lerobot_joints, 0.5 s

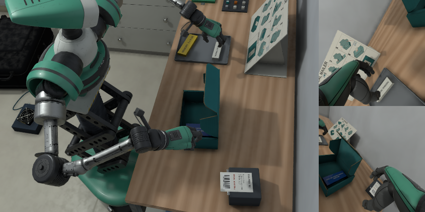R joints 54 67 -30 104 93 -64 -6, 535 -261 255, 9 24 -97, 81 54 21, 64, tips 15 7 125, 24 86 126, 7 87 126, -10 40 66, -21 39 59. L joints 48 82 -48 116 52 -60 24, 504 382 120, 4 29 -96, -98 19 1, 49, tips 15 -15 124, 24 -79 125, 7 -79 125, -10 -40 66, -21 -39 60. Torso joints 250. Base. Camera 744 -859 1290, -26 56 -79, 95 29 -11
{"right_j1.pos": 53.7, "right_j2.pos": 67.4, "right_j3.pos": -29.6, "right_j4.pos": 104.1, "right_j5.pos": 92.8, "right_j6.pos": -64.2, "right_j7.pos": -5.8, "right_grip.pos": 67, "right_thumb_x.pos": 14.6, "right_thumb_y.pos": 7.3, "right_thumb_z.pos": 124.5, "right_index_x.pos": 23.7, "right_index_y.pos": 86.3, "right_index_z.pos": 125.7, "right_middle_x.pos": 6.7, "right_middle_y.pos": 86.8, "right_middle_z.pos": 125.7, "right_ring_x.pos": -9.7, "right_ring_y.pos": 40.0, "right_ring_z.pos": 66.0, "right_little_x.pos": -21.4, "right_little_y.pos": 39.5, "right_little_z.pos": 59.2, "left_j1.pos": 48.4, "left_j2.pos": 81.6, "left_j3.pos": -48.1, "left_j4.pos": 115.6, "left_j5.pos": 51.7, "left_j6.pos": -59.5, "left_j7.pos": 24.3, "left_grip.pos": 51, "left_thumb_x.pos": 15.2, "left_thumb_y.pos": -14.5, "left_thumb_z.pos": 124.5, "left_index_x.pos": 23.5, "left_index_y.pos": -79.1, "left_index_z.pos": 125.4, "left_middle_x.pos": 6.7, "left_middle_y.pos": -78.7, "left_middle_z.pos": 125.3, "left_ring_x.pos": -9.8, "left_ring_y.pos": -40.2, "left_ring_z.pos": 66.4, "left_little_x.pos": -21.4, "left_little_y.pos": -39.0, "left_little_z.pos": 60.1, "t1.pos": 249.5, "forward.pos": 0.0, "left.pos": 0.0, "turn_left.pos": 0.0}

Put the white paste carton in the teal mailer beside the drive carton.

{"right_j1.pos": 53.6, "right_j2.pos": 67.6, "right_j3.pos": -29.5, "right_j4.pos": 104.2, "right_j5.pos": 92.9, "right_j6.pos": -64.2, "right_j7.pos": -5.9, "right_grip.pos": 67, "right_thumb_x.pos": 14.6, "right_thumb_y.pos": 7.1, "right_thumb_z.pos": 124.5, "right_index_x.pos": 23.7, "right_index_y.pos": 86.5, "right_index_z.pos": 125.7, "right_middle_x.pos": 6.7, "right_middle_y.pos": 86.9, "right_middle_z.pos": 125.8, "right_ring_x.pos": -9.8, "right_ring_y.pos": 40.2, "right_ring_z.pos": 65.4, "right_little_x.pos": -21.3, "right_little_y.pos": 39.4, "right_little_z.pos": 58.9, "left_j1.pos": 45.6, "left_j2.pos": 78.9, "left_j3.pos": -49.4, "left_j4.pos": 107.9, "left_j5.pos": 43.5, "left_j6.pos": -59.3, "left_j7.pos": 32.2, "left_grip.pos": 51, "left_thumb_x.pos": 15.2, "left_thumb_y.pos": -14.5, "left_thumb_z.pos": 124.5, "left_index_x.pos": 23.5, "left_index_y.pos": -78.9, "left_index_z.pos": 125.3, "left_middle_x.pos": 6.7, "left_middle_y.pos": -78.7, "left_middle_z.pos": 125.0, "left_ring_x.pos": -10.0, "left_ring_y.pos": -40.4, "left_ring_z.pos": 65.7, "left_little_x.pos": -21.2, "left_little_y.pos": -39.0, "left_little_z.pos": 60.2, "t1.pos": 249.5, "forward.pos": 0.0, "left.pos": -0.1, "turn_left.pos": 0.0}
